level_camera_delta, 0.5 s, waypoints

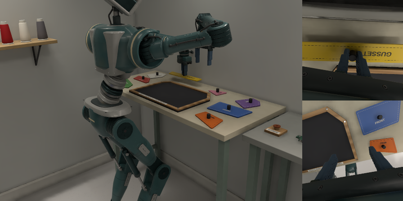R 254 336 1454, 0 100 0, 56 0 -83, 75. L 204 513 1891, 1 100 0, 45 0 -89, 17. Base. Camera 575, -1 35 94, 100 4 0

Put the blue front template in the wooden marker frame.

R580610440500516500500 L450480440499422500493 B499500500
